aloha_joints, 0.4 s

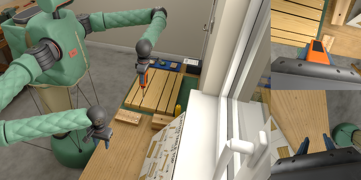R joints 105 88 -110 127 -94 85 -51, 546 -498 132, 0 0 -100, -100 -1 0, 48. L joints 97 24 -89 113 96 -90 89, 629 -77 251, 2 0 -100, 0 -100 0, 42. Torso joints 601. Base. Camera 903 -1049 1009, -24 73 -64, 95 32 0
[1.696, 0.416, -1.560, 1.981, 1.673, -1.575, 1.561, 0.38, 1.824, 1.528, -1.927, 2.218, -1.636, 1.477, -0.888, 0.43, 0.601, 0.000, 0.000, 0.000]

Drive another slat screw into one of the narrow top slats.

[1.694, 0.587, -1.567, 1.992, 1.669, -1.589, 1.402, 0.29, 1.824, 1.530, -1.927, 2.217, -1.636, 1.477, -0.891, 0.43, 0.601, 0.000, 0.000, 0.000]
